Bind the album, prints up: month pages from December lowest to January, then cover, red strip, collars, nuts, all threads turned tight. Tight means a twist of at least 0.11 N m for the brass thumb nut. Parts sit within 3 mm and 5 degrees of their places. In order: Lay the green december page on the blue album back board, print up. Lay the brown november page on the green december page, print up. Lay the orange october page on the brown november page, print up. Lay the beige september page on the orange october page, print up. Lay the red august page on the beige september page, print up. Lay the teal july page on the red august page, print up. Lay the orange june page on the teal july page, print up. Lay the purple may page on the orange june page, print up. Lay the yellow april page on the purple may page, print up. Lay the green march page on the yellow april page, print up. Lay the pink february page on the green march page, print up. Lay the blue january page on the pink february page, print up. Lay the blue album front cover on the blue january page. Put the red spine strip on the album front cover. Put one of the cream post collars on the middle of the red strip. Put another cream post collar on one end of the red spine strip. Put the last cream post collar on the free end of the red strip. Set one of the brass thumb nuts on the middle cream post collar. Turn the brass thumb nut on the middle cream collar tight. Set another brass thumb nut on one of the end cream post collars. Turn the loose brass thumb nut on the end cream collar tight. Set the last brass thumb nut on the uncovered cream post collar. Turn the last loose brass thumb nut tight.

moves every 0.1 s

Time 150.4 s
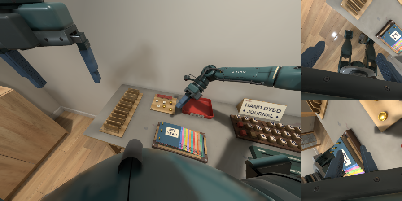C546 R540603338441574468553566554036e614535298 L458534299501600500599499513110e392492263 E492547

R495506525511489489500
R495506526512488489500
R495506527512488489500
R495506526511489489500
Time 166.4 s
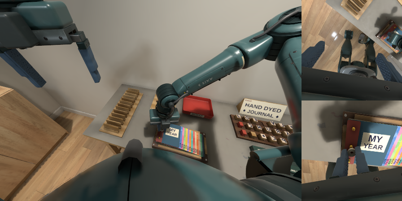C546 R516609308500600500600500506016e579515315 L458534299501600500599499513110e392492263 E492547

R499511503e495505503
R500510501e496504502
R500508500
R500505500
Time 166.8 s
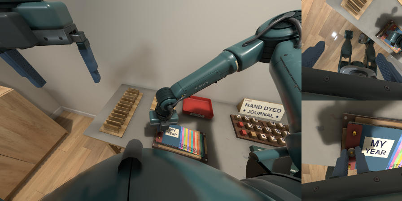C546 R516614309500600500600500506016e578517316 L458534299501600500599499513110e392492263 E492547

hold
hold
hold
R500500500500500500510
hold
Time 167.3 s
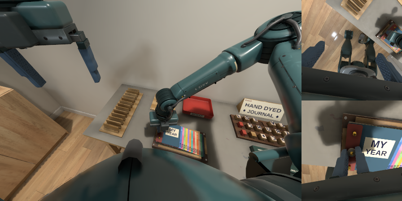C546 R516614309500600500600500506019e578517316 L458534299501600500599499513110e392492263 E492547

hold
hold
R500498500
R500494500
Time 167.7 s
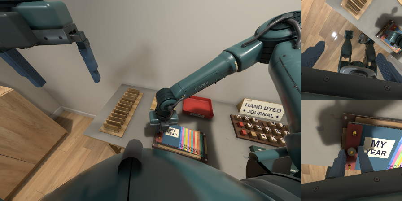C546 R516614309500600500600500506026e578517316 L458534299501600500599499513110e392492263 E492547

R500489504
R501486510
R504487521
R506492533
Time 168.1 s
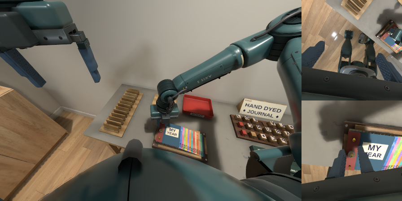C546 R517608316500600500600500506026e581515314 L458534299501600500599499513110e392492263 E492547

R508497542
R509501547
R509502549
R508502549e498508503
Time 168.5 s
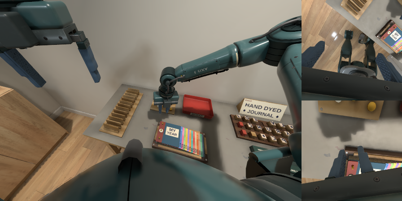C546 R521608336500600500600500506026e584518314 L458534299501600500599499513110e392492263 E492547

R508502549e494508504
R509504548
R508507546
R508512544
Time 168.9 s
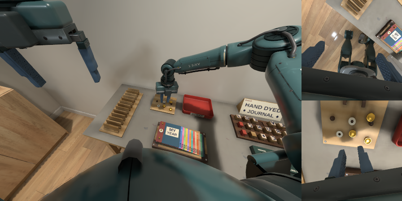C546 R525611356500600499600500506026e581523316 L458534299501600500599499513110e392492263 E492547

R507516538
R505518528
R503515516
R501510507
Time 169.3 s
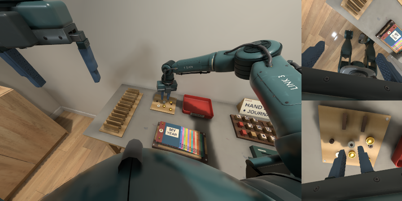C546 R527618366500600499600500506026e576531319 L458534299501600500599499513110e392492263 E492547

R500505502
hold
hold
hold
R500504500
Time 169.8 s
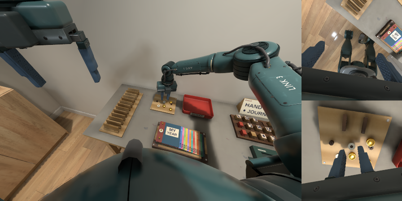C546 R527618367500600500600500506026e575532319 L458534299501600500599499513110e392492263 E492547

R500509500
R499514500
R499516500
R500513500
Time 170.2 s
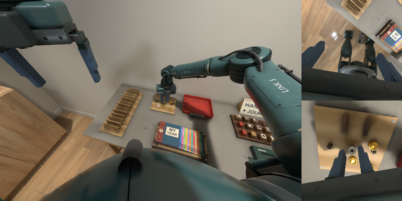C546 R527624367500600500600500506026e574535319 L458534299501600500599499513110e392492263 E492547

R501509500
hold
hold
R499500501500500500484
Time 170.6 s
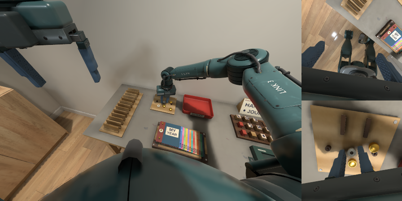C546 R527626367500600500600500506026e574537319 L458534299501600500599499513110e392492263 E492547

hold
R500500500
hold
hold
R500500500500500500494
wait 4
R500495500
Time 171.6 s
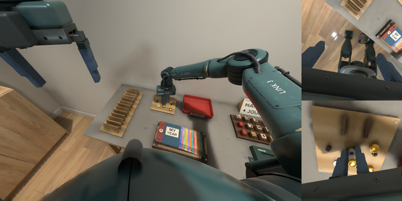C546 R527626367500600500600500506016e574537319 L458534299501600500599499513110e392492263 E492547

R500489498
R499479493
R498472487
R497468476e513471494
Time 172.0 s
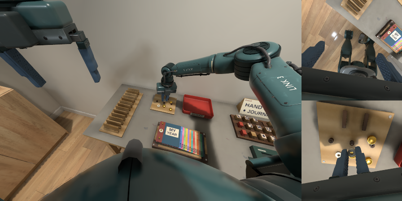C546 R527618364500600500600500506016e577531318 L458534299501600500599499513110e392492263 E492547

R496470466
R494476457
R493483451
R493487449
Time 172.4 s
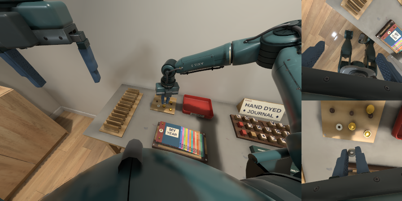C546 R524607346500600501600500506016e583520315 L458534299501600500599499513110e392492263 E492547

R493489448
R492492448
R492496450
R494502461e495492499
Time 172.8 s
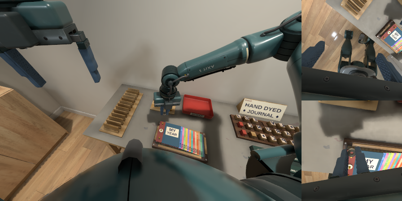C546 R520603324500600501600500506016e585514312 L458534299501600500599499513110e392492263 E492547

R496507471
R498508484
R499507494
hold
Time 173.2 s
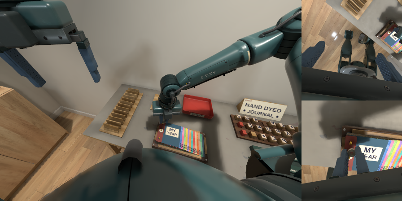C546 R519606316500600500600500506016e583513313 L458534299501600500599499513110e392492263 E492547

hold
hold
R500504502
R500508505
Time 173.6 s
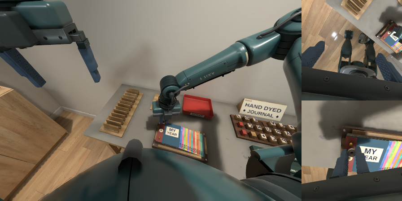C546 R519608317500600500600500506016e583514313 L458534299501600500599499513110e392492263 E492547

R499511506
R499512505
R500511503
R500510501
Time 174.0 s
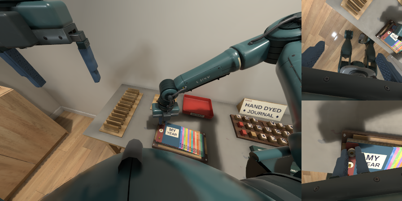C546 R519612319500600500600500506016e582517314 L458534299501600500599499513110e392492263 E492547

R500508501
R500505500
hold
R500501499
hold
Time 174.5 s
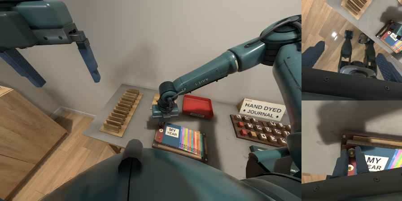C546 R519614319500600500600500506016e581518315 L458534299501600500599499513110e392492263 E492547

hold
R500500500500500500510
hold
hold
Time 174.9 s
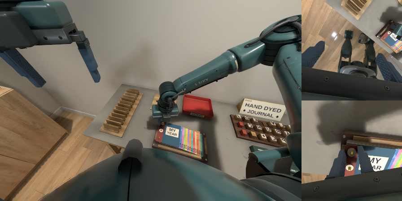C546 R519614319500600500600500506026e581518315 L458534299501600500599499513110e392492263 E492547

hold
R500499500
R500495501
R500491502
R500487508500496500500
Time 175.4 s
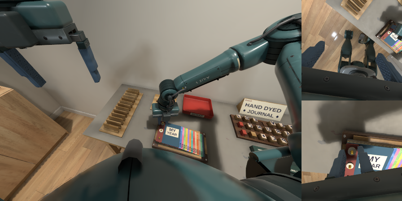C546 R519612319500600500600500507026e582518315 L458534299501600500599499513110e392492263 E492547

R499486517500490500500
R498491532500482500500
R497499543500475500500
R497504550500471500500e491512506
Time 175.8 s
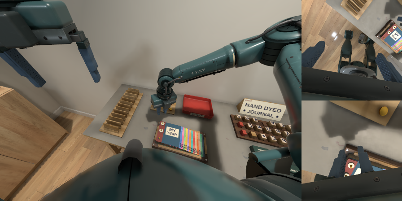C546 R518609334500600500593500536026e582519315 L458534299501600500599499513110e392492263 E492547

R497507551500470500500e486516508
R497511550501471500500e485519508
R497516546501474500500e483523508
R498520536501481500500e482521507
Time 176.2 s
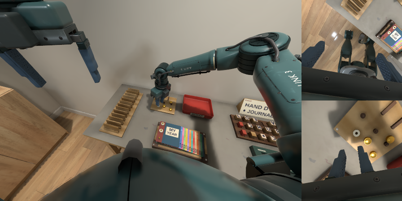C546 R517615355500600499572501569026e575527318 L458534299501600500599499513110e392492263 E492547

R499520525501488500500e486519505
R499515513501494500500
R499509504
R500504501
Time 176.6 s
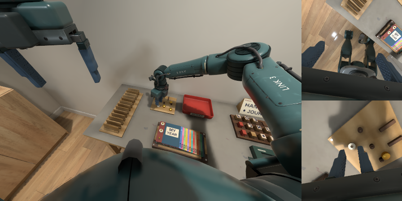C546 R517620360500600500567500575026e571533320 L458534299501600500599499513110e392492263 E492547

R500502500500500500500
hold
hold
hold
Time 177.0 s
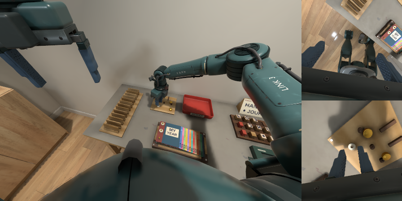C546 R517621360500600500567500575026e571533320 L458534299501600500599499513110e392492263 E492547

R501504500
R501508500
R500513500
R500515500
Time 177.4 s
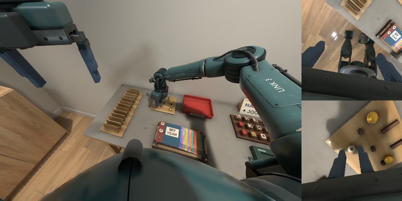C546 R517625360500600500567500574026e571535320 L458534299501600500599499513110e392492263 E492547

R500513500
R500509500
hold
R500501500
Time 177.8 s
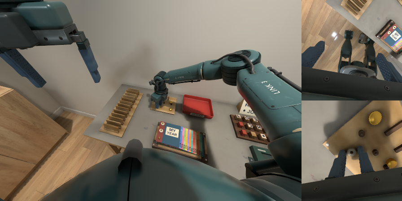C546 R517628360500600500567500575026e570538320 L458534299501600500599499513110e392492263 E492547

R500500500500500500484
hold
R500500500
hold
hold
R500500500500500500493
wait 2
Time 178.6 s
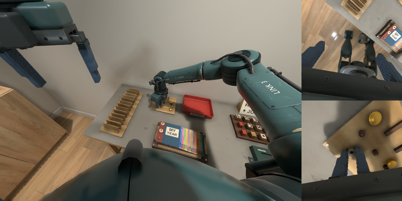C546 R517628360500600500567500575017e570538320 L458534299501600500599499513110e392492263 E492547

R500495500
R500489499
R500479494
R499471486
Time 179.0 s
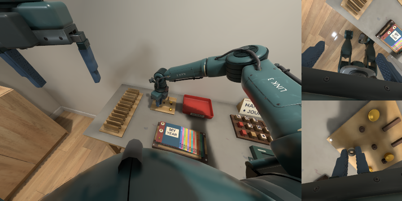C546 R517621358500600500567500575017e572534320 L458534299501600500599499513110e392492263 E492547

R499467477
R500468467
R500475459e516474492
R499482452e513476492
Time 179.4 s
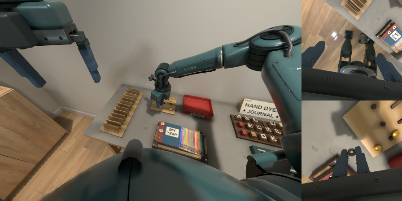C546 R517609343500600501567500575017e578523317 L458534299501600500599499513110e392492263 E492547

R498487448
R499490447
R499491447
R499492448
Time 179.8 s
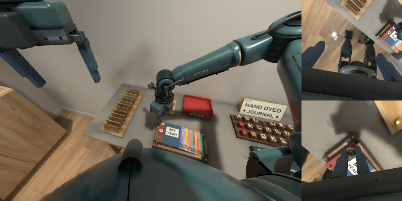C546 R516604320500600501567500575017e582516314 L458534299501600500599499513110e392492263 E492547

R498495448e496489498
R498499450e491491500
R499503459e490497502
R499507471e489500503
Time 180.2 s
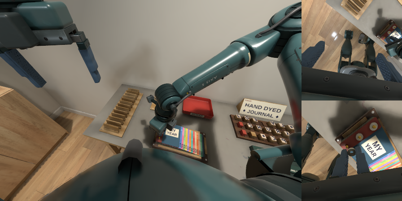C546 R515605301500600501567500575017e579513314 L458534299501600500599499513110e392492263 E492547

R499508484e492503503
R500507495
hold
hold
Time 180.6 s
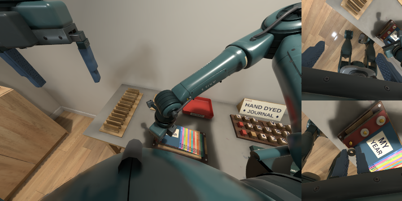C546 R515607298500600500567500575017e577514315 L458534299501600500599499513110e392492263 E492547

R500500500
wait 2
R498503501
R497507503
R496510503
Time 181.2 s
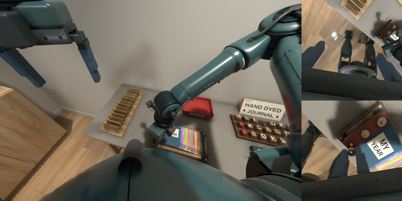C546 R514608299500600500567500575017e576515316 L458534299501600500599499513110e392492263 E492547

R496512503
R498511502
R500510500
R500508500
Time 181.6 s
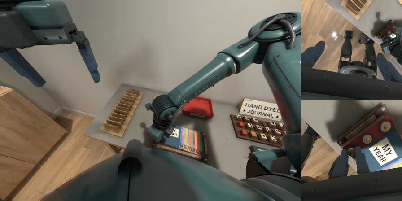C546 R513613299500600500567500575017e574518317 L458534299501600500599499513110e392492263 E492547

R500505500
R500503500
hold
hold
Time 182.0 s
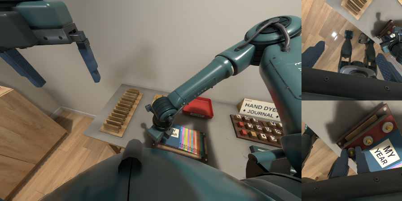C546 R513614299500600500567500575017e574519317 L458534299501600500599499513110e392492263 E492547

hold
R500499500500500500510
R500499500500500500509
hold
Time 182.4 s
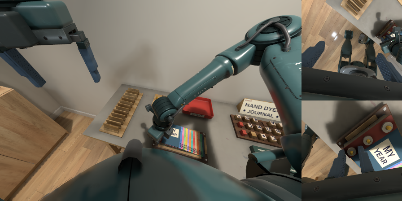C546 R513614299500600500567500575027e574519317 L458534299501600500599499513110e392492263 E492547

hold
R500498500
R500493500
R502489505500495500500
R505486514500487500500
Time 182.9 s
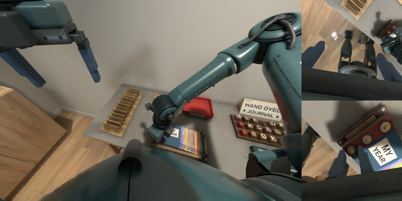C546 R514612300500600500564500577026e575518317 L458534299501600500599499513110e392492263 E492547

R510488525500476500500
R515493536500465500500
R518499542500458500503
R518502544500456500500e523513495
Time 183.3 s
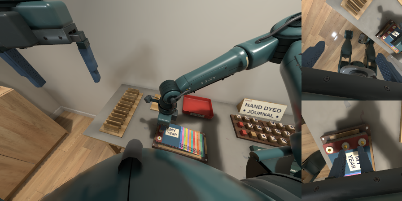C546 R519608314499600500523500597028e585517313 L458534299501600500599499513110e392492263 E492547

R519503545500454499500e523520496
R519503545500454499500
R519504546500453500500
R519507547501454500500
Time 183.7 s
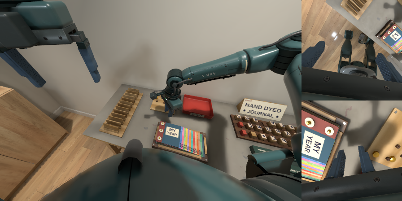C546 R528610334500600499456501590029e592524312 L458534299501600500599499513110e392492263 E492547

R520513546501457500500
R517517539500465500500
R512519529500475500500
R506515517501486500500
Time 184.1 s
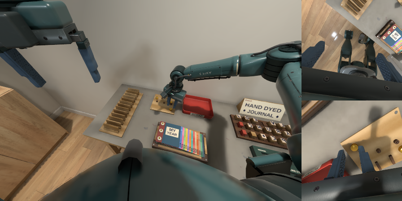C546 R535616350500600499418501557029e592531313 L458534299501600500599499513110e392492263 E492547

R502509507501494500500
R500505502
hold
hold
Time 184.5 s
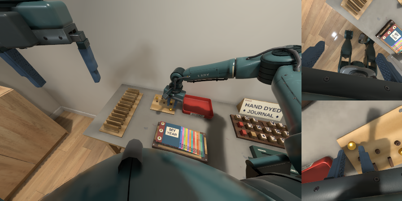C546 R536619352500600500415500552029e591532313 L458534299501600500599499513110e392492263 E492547

hold
hold
R500503499
R500507499
R500511500
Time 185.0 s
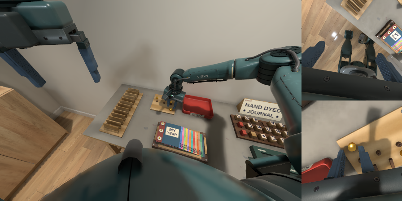C546 R536621352500600500415500552029e591533314 L458534299501600500599499513110e392492263 E492547

R500513500
R500513499e496504502
R500512500
R500509501
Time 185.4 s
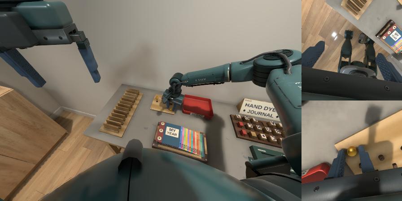C546 R536627352500600500415500552029e590535314 L458534299501600500599499513110e392492263 E492547

R500507500
hold
hold
R500500500500500500484
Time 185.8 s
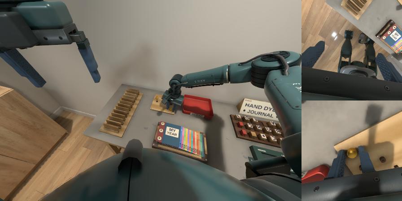C546 R536628352500600500415500552028e589536315 L458534299501600500599499513110e392492263 E492547

hold
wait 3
R500499500500500500492
hold
hold
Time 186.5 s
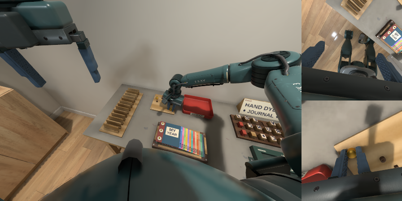C546 R536628352500600500415500552019e589536314 L458534299501600500599499513110e392492263 E492547

hold
R500495500
R499489499500498500500
R497477494500493500500
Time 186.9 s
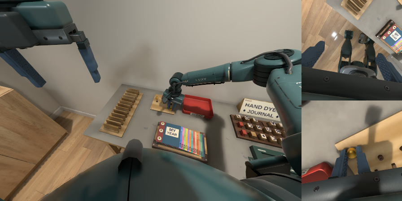C546 R536624351500600500414500550019e590535314 L458534299501600500599499513110e392492263 E492547

R494468488500486500500
R490464479500475500500
R485467471500464500500
R482476466500456500500e499484498
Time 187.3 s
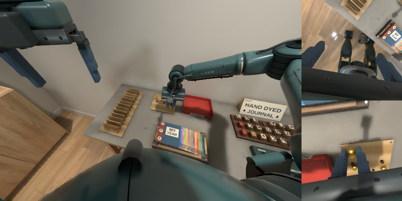C546 R530610341500600501400500509019e593528312 L458534299501600500599499513110e392492263 E492547

R481483463499451499500e496487500
R480487461499449499500e495490501
R479490460499448500500e491494503
R478492458499448500500e489493504
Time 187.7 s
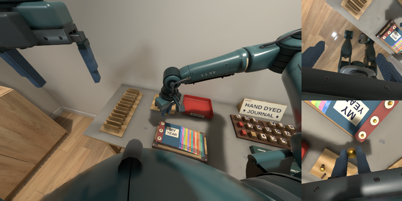C546 R521604324500600500422500437019e591523312 L458534299501600500599499513110e392492263 E492547

R479496459499452500500e485496506
R482501464500461500500e484501507
R486506472500471500500e485501506
R492508484499484500500
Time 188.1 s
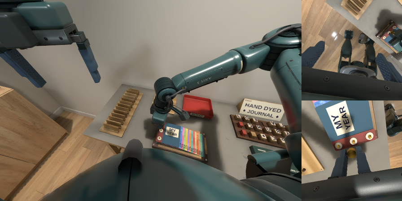C546 R514605310500600500465500406019e584522315 L458534299501600500599499513110e392491263 E492547

R497507494499494500500
hold
hold
hold
